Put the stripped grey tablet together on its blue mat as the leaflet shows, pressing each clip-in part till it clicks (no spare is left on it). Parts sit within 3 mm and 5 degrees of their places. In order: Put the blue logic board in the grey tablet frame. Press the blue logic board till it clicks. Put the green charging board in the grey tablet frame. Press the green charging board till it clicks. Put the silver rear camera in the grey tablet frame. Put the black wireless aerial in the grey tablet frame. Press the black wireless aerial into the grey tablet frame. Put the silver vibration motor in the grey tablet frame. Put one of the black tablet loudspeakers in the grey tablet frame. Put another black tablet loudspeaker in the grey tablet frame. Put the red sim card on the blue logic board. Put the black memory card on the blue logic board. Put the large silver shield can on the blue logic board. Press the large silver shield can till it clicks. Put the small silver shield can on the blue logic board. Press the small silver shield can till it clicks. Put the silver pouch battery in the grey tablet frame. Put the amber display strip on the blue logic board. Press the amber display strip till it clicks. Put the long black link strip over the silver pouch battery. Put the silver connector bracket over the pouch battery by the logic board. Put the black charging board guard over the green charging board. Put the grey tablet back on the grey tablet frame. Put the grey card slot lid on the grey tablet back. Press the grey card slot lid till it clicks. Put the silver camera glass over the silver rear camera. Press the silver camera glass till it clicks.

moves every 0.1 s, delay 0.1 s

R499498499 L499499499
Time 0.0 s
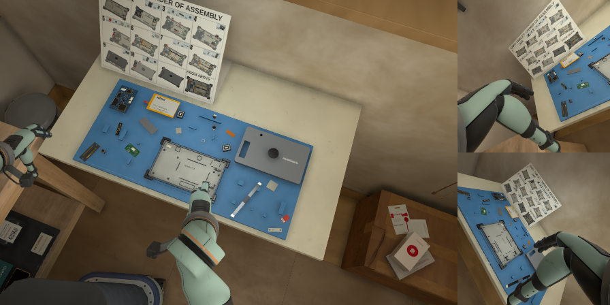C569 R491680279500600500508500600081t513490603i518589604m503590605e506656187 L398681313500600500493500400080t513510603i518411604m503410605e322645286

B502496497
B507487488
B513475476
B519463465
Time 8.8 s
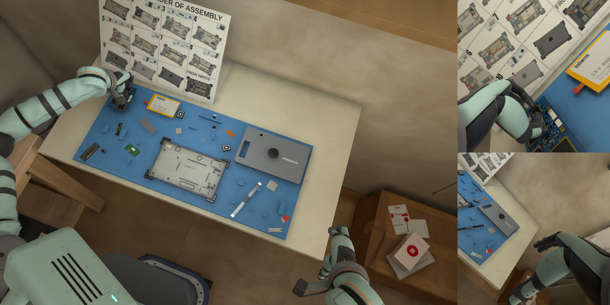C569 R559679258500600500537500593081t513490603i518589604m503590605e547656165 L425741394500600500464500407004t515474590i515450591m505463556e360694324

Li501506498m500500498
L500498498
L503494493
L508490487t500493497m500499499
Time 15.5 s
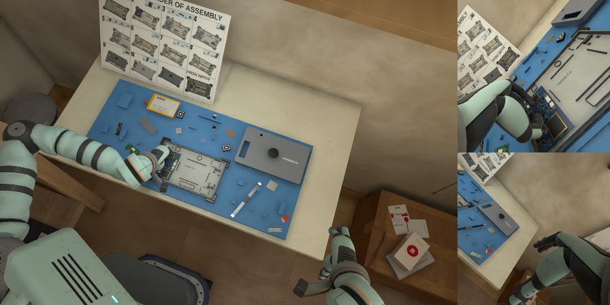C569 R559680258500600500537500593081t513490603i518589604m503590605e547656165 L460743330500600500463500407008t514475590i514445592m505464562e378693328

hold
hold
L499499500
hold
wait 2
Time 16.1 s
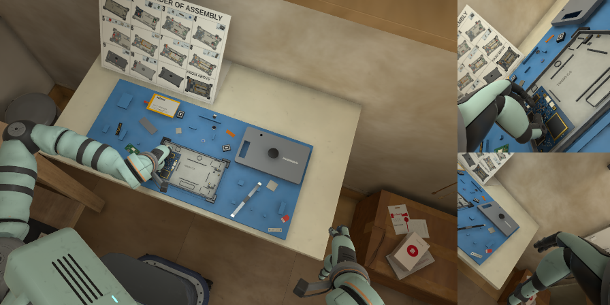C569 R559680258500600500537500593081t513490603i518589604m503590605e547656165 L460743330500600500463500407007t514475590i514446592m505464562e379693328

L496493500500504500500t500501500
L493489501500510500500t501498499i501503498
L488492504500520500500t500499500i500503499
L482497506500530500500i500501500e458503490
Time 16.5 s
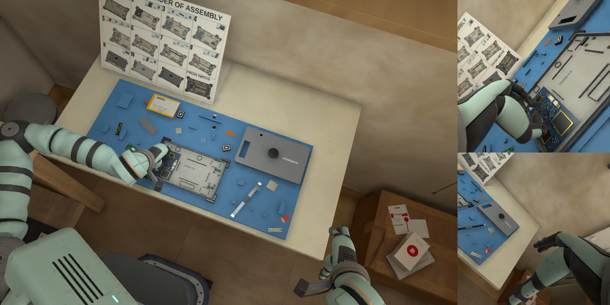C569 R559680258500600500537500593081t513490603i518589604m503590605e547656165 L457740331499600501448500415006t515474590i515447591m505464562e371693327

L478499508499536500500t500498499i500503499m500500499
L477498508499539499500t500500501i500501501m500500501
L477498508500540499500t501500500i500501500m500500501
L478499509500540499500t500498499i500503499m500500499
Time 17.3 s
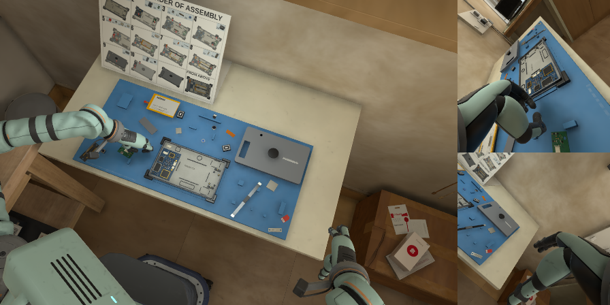C569 R559680258500600500537500593081t513490603i518589604m503590605e547656165 L440740339499600501400499509003t515472589i515450591m505464561e349692319

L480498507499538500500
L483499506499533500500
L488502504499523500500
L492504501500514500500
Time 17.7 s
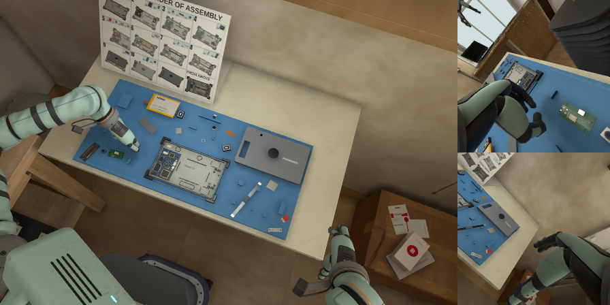C569 R559680258500600500537500593081t513490603i518589604m503590605e547656165 L432740343501600501418500557003t515473590i515449592m505464562e352696320

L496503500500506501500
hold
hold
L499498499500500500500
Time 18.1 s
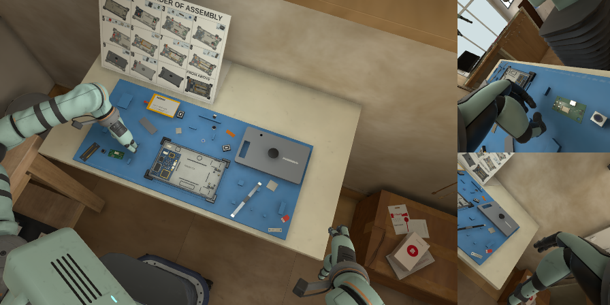C569 R559680258500600500537500593081t513490603i518589604m503590605e547656165 L431741343500600500423500564003t515473590i515449592m505464562e354697321

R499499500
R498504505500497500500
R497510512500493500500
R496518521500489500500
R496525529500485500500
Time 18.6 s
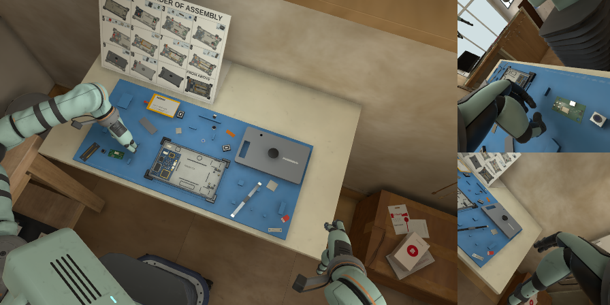C569 R558685263500600500528501596081t513490603i518589604m503590605e551657169 L430741343500600500423500564003t515473590i515449592m505464562e354697321

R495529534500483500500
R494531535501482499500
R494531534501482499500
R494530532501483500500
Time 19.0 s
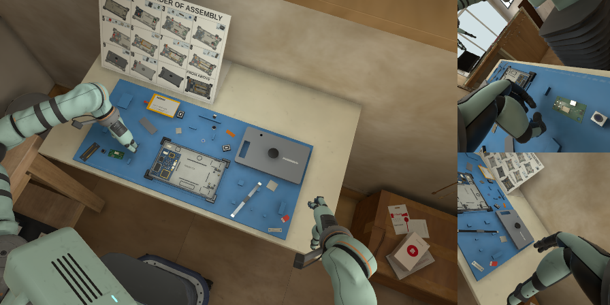C569 R557699279500600499501501600081t513490603i518589604m503590605e560662183 L431741343500600500423500564003t515473590i515449592m505464562e353697321

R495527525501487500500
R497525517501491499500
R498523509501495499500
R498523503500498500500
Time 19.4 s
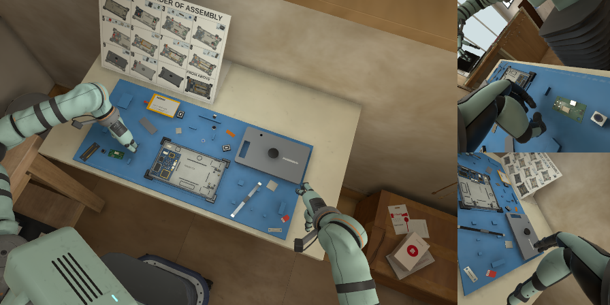C569 R556711288500600500486500599081t513490603i518589604m503590605e565666192 L431741343500600500423500564003t515473590i515449592m505464562e353697321

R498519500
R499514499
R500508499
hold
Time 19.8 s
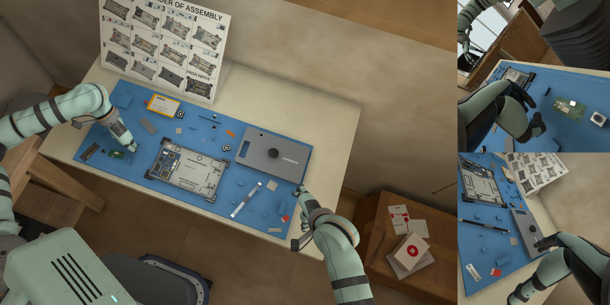C569 R556718288500600499486501599081t513490603i518589604m503590605e565667193 L430741343500600500423500564003t515473590i515449592m505464562e353697321

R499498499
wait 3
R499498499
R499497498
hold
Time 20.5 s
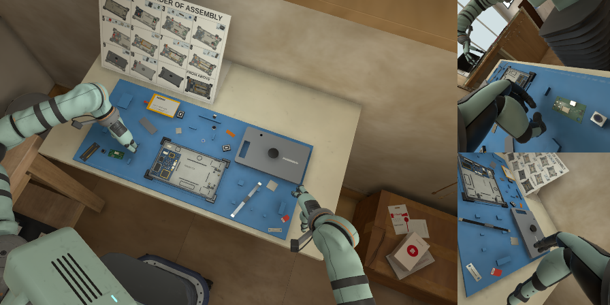C569 R555717288500600500486501599081t513490603i518589604m503590605e565667192 L431741343500600500423500564003t515473590i515449592m505464562e353697321

hold
hold
L500491499
L500482499500498500500
L503473500500492500500
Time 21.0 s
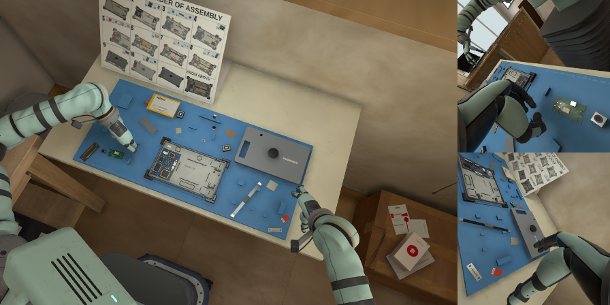C569 R555717288500600499486501599081t513490603i518589604m503590605e565667192 L431739343500600500423500564003t515473590i515449592m505464562e353695321

L507469500500484500500
L513475500500473500500
L518484501500464500500
L519488501500460499500
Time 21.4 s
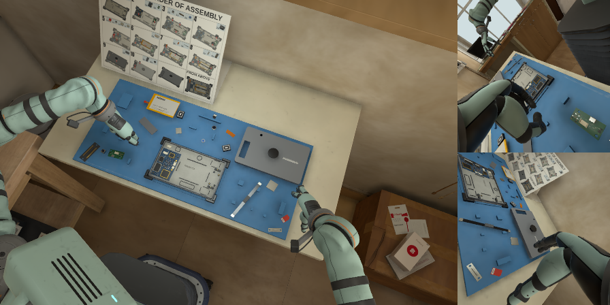C569 R555717288500600500486500599081t513490603i518589604m503590605e565667192 L435728343499600500407499536003t515473590i515449592m505464562e351689320

L519490501501459499500
L520490501501459499500
L520490501500459499500
L520491501500459499500
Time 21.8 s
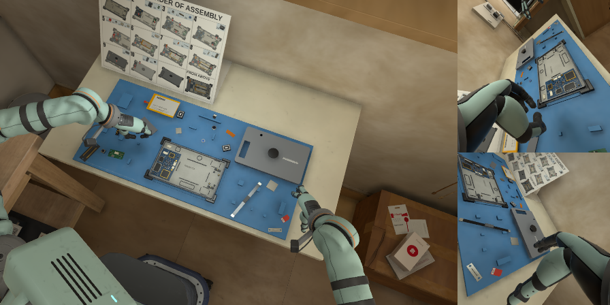C569 R555717288500600499486501599081t513490603i518589604m503590605e565667192 L444725344499600500403499475003t515473590i515449592m505464562e352682320

L520490501501459500500
L520490501501459500500
L520490502501460500500
L519491501501462500500
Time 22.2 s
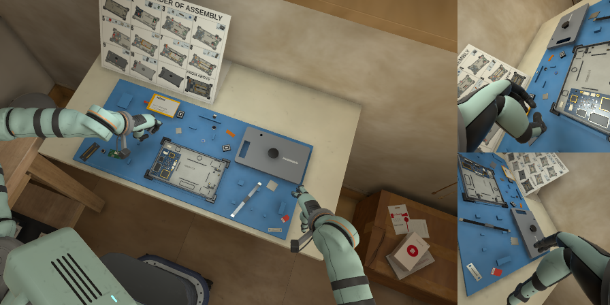C569 R555717288500600499486501599081t513490603i518589604m503590605e565667192 L452721345500600499430499429003t515473590i515449592m505464562e361676323

L517492501501466500500
L512493501501474500500
L507495500501483501500
L502497500501491501500
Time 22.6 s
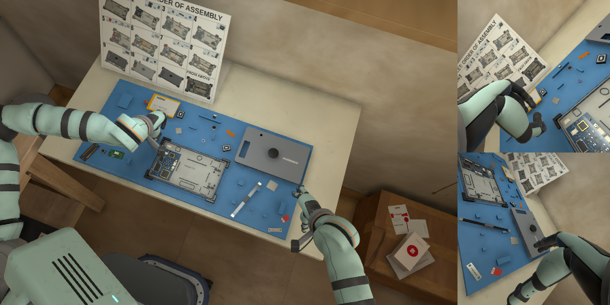C569 R556717288500600499486501599081t513490603i518589604m503590605e565667192 L460718345501600499473499404003t515473590i515449592m505464562e377669326

hold
hold
L493494499
L486490499
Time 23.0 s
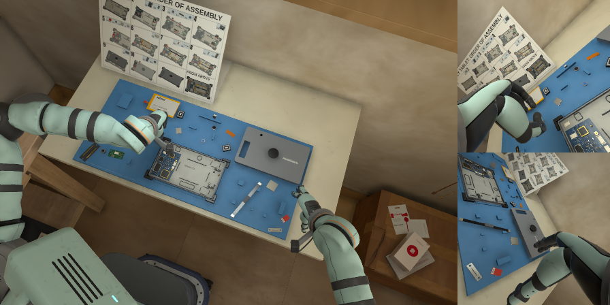C569 R555717288500600500486501599081t513490603i518589604m503590605e565667192 L460718346500600500480500402003t515473590i515449592m505464562e380667325

L473492500
L460496501
L451498502
L449499502
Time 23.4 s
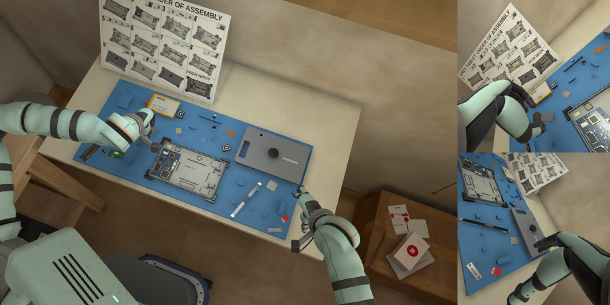C569 R556717288500600500486500599081t513490603i518589604m503590605e565667192 L447715346500600501480501402003t515473590i515449592m505464562e364666322

L449499502
L449499502
L449498502
L450498502
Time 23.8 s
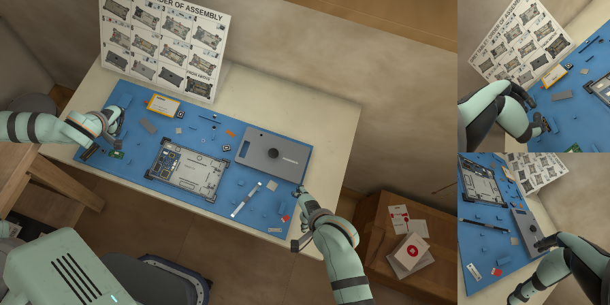C569 R555717288500600500486500599081t513490603i518589604m503590605e565667192 L425715348500600501480501402003t515473590i515449592m505464562e343667311

L449499501
L450499501
L453499502
L458500501
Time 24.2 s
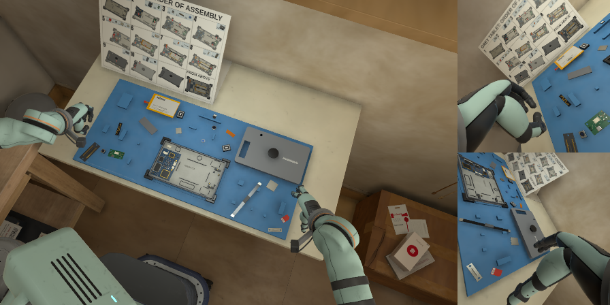C569 R555717288500600500486500599081t513490603i518589604m503590605e565667192 L405715349500600500480500402003t515473590i515449592m505464562e330667299

L472503501
L486506500
L495505500500500500500
hold
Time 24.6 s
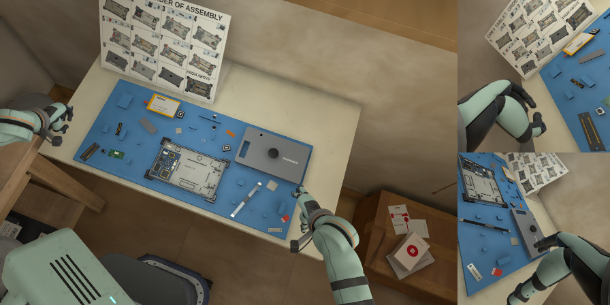C569 R555717288500600500486500599081t513490603i518589604m503590605e565667193 L392718350500600500480500402003t515473590i515449592m505464562e323666289

L499499499
hold
L501499498t500497500i500503500
L507502496t500498499i500502499
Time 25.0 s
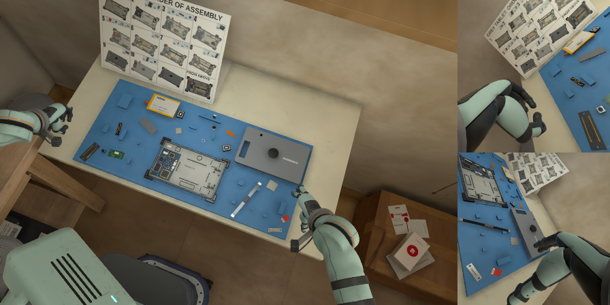C569 R555717288500600500486501599081t513490603i518589604m503590605e565667192 L392718350500600500480500402003t515473590i515449592m505464562e323666289

L515506493500499500500t500496498i500504498m500500498
L525510489500497500500t499500500i500501500m500499500
L534514485500496500500t500499500i500502500
L538517483500495500500t501497499i501503499m500500499e527508537
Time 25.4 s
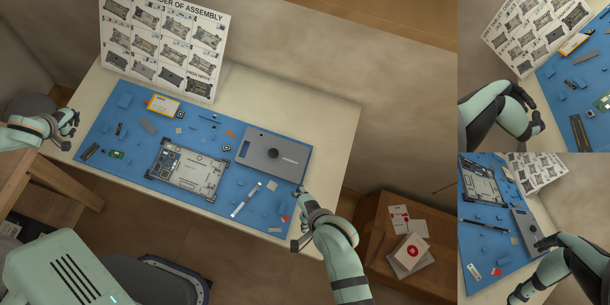C569 R555717288500600500486501599081t513490603i518589604m503590605e565667192 L399721347500600500482500402000t515470589i515452591m505464561e326667294

L538518483500495500500t500501501i500500501m500500501e532508538
L532518485500497500500t500499500i500502500m500501500
L523519489500498500500t500500501i500499501m500500501
L512521493
